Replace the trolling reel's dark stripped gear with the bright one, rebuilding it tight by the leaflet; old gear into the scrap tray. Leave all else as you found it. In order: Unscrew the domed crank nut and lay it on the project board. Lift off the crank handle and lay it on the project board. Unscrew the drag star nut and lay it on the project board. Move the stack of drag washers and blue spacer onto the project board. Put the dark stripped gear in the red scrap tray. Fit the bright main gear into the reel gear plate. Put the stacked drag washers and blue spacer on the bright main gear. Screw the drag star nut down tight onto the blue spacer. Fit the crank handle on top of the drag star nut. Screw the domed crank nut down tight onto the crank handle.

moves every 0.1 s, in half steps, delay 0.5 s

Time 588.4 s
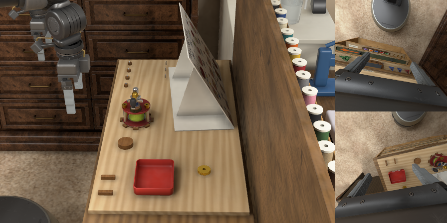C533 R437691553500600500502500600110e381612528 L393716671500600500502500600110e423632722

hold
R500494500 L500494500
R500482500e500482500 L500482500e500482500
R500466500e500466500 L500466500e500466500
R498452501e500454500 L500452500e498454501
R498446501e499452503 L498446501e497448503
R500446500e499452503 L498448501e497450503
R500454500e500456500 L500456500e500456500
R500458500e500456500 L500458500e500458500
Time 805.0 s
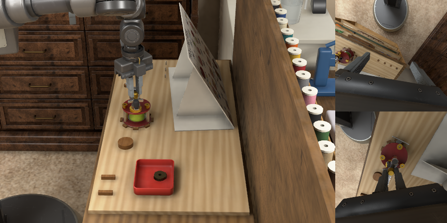C533 R471730623500600500591500540018e465628572 L415694692500600500478500597110e430609749

R500500500500620500500
R500500500500620500500e500510496
R500500500500620500500
R500500500500618500500
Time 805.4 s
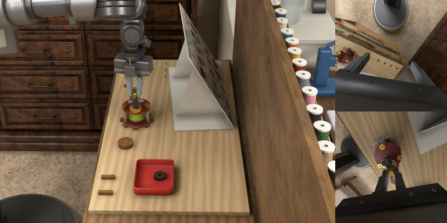C533 R471730623500600500591500459018e465630571 L415694692500600500478500597110e430609749

R500500500500618500500
R500500500500620500500e499508494
R500500500500618500500
R500500500500618500500
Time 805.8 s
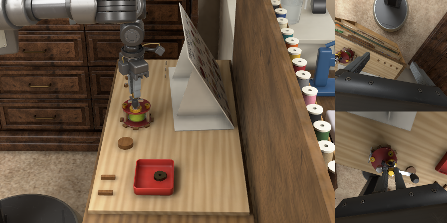C533 R471730623500600500531500405018e465632570 L415694692500600500478500597110e430609749

R500500500500618500500e500508500
R500500500500618500500
R500500500500618500500
R499500498500618500500e499508498
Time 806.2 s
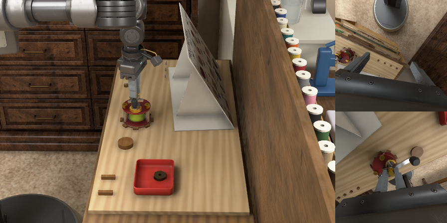C533 R471730623500600500450500413018e465635569 L415694692500600500478500597110e430609749

R499500498500594500500e500496504
R499500498500550500500
hold
hold
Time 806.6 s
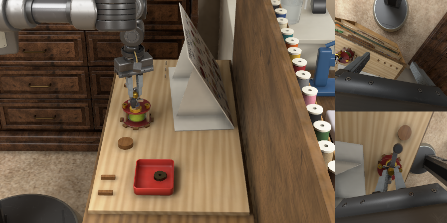C533 R471730624500600500402500479018e465637568 L415694692500600500478500597110e430609749

hold
R500500500500500500522
hold
hold
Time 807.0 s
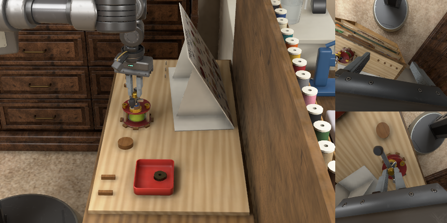C533 R471730624500600500405500531018e465637568 L415694692500600500478500597110e430609749

R500500500
hold
hold
R500500500500482500500
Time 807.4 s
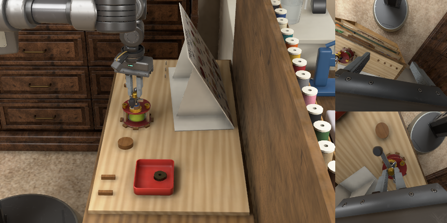C533 R471730623500600500405500531034e465637568 L415694692500600500478500597110e430609749

R500500500500450500500
R500500500500416500500
R500500500500394500500e501484506
R498500501500384500500
R498498501499380498500
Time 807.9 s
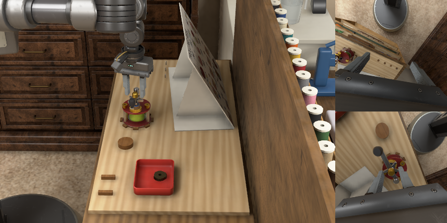C533 R471730623500600500404500527040e465637568 L415694692500600500478500597110e430609749

R498498501499396498500
R500500500500428500500
R500500500500458500500
R498500501500472500500
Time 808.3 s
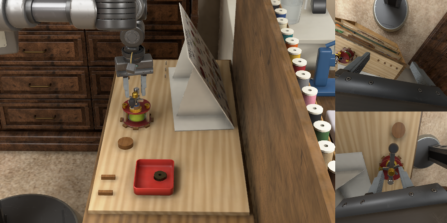C533 R471730623500600500408500461040e465634569 L415694692500600500478500597110e430609749

R498500501500478500500
R496500502500480500500
R496494500501486502482
R496486500
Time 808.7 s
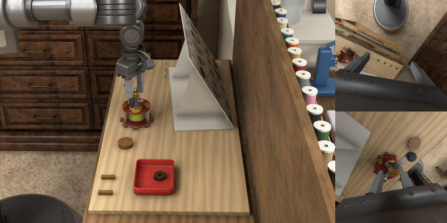C533 R471730623500600500442500418040e465634570 L415694692500600500478500597110e430609749

R497482499500516500500e497482503
R498488501500546500500
R500500500500576500500
R500512500500598500500
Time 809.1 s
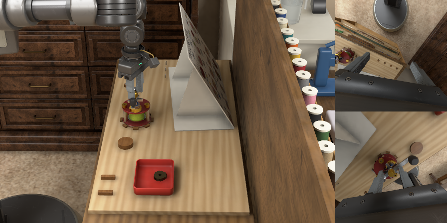C533 R471730623500600500454500411036e465633569 L415694692500600500478500597110e430609749

R502514499500592500500
R500512500500564500500
R500508500500536500500
R498502501500514500500
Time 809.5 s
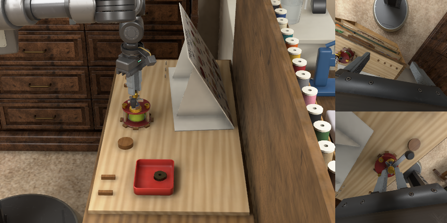C533 R470728623500600500431500427022e465632569 L414694692500600500478500597110e430609749

R498500501500504500485
hold
hold
hold
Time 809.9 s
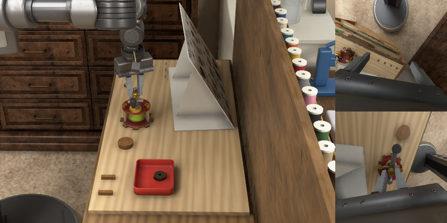C533 R471730623500600500405500468022e465635569 L415694692500600500478500597110e430609749

R500500500
hold
R500500500500508500500
R500500500500526500500e500496500
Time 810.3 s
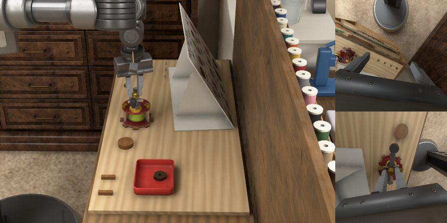C533 R471730623500600500405500470018e465636569 L415694692500600500478500597110e430609749

R500500500500542500500
R500500500500552500500
R500500500500558500500
R500500500500560500500
R500500500500560500500
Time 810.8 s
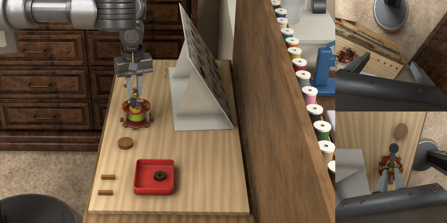C533 R471730623500600500403500477018e465635569 L415694692500600500478500597110e430609749

R500500500500560500500e500500500
R500500500500548500500
R500500500500524500500
hold
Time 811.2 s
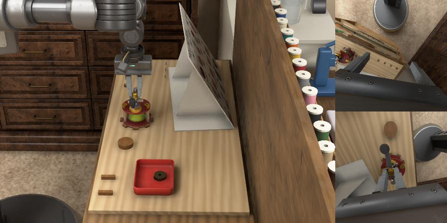C533 R471730623500600500401500515018e465636569 L415694692500600500478500597110e430609749

hold
R500500500500516500500
R500500500500530500500
R502500499500524500500
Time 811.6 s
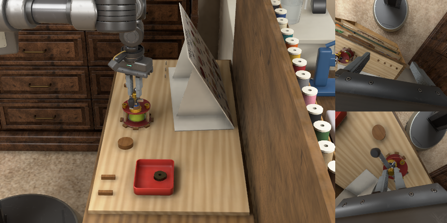C533 R470730623500600500411500545018e465637569 L415694692500600500478500597110e430609749

hold
R500500500500502500500
hold
hold
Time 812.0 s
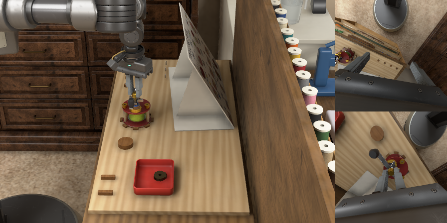C533 R470730623500600500416500554018e465637568 L415694692500600500478500597110e430609749

R500500500500516500500
R500500500500530500500
R502500499500524500500
hold
hold
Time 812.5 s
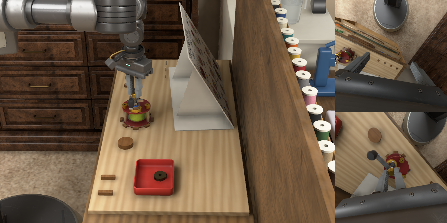C533 R471730623500600500418500557018e465637568 L415694692500600500478500597110e430609749

R500500500500502500510
R500500500500502500504
hold
R500500500
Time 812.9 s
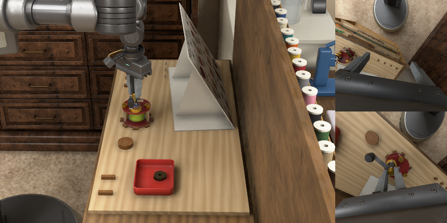C533 R471730623500600500426500568018e465638568 L414694692500600500478500597110e430609749

R500496500
R500480500e497468499
R500456500500500500540e494442501
R498422501500500500540e488428497
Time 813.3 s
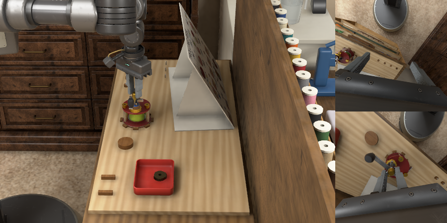C533 R471730623500600500427500568024e465638568 L415694692500600500478500597110e430609749

R494398501500500500540e480414494
R479390496500500500534e470402491
R464394492e465410485
R447412488e463426481
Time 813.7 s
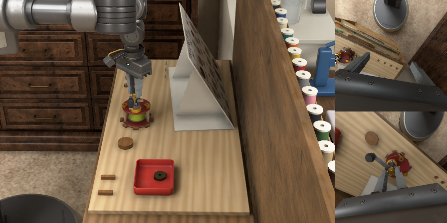C533 R471728623500600500427500569022e465632568 L415694692500600500478500597110e430609749

R440432487e462430482
R447454488e468446488
R462472493
R481488495
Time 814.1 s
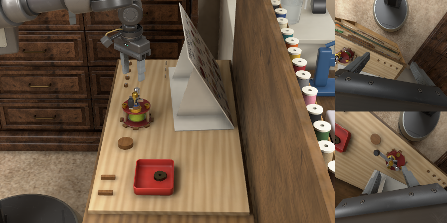C533 R468708623500600500427500569070e459614566 L415694692500600500478500597110e430609749

hold
hold
hold
hold
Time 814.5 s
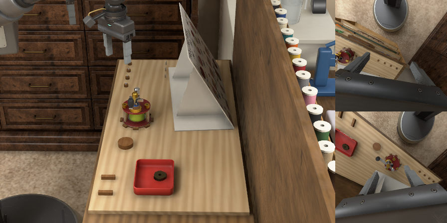C533 R457695620501600500427500569070e453604563 L414694692500600500478500597110e430609749

hold
hold
hold
hold
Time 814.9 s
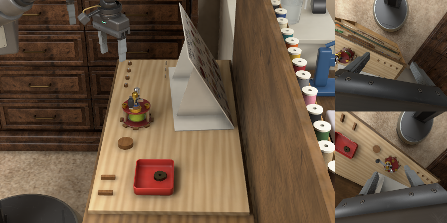C533 R456694620500600500427500569070e453603562 L415694692500600500478500597110e430609749

hold
hold
hold
hold
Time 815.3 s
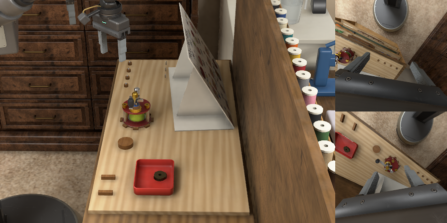C533 R456694620500600500427500569070e453603562 L414694692500600500478500597110e430609749

hold
hold
hold
hold
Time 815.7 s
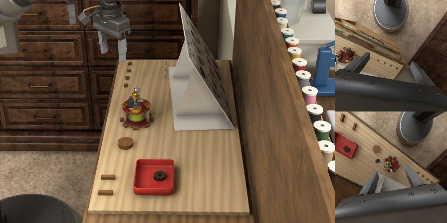C533 R456694620500600500427500569070e453603562 L415694692500600500478500597110e430609749

hold
hold
hold
hold
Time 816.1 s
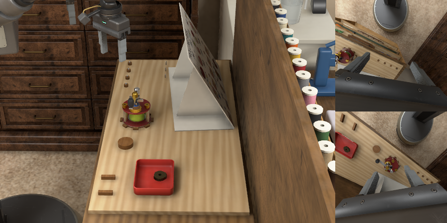C533 R456694620500600500427500569070e453603562 L415694692500600500478500597110e430609749

done
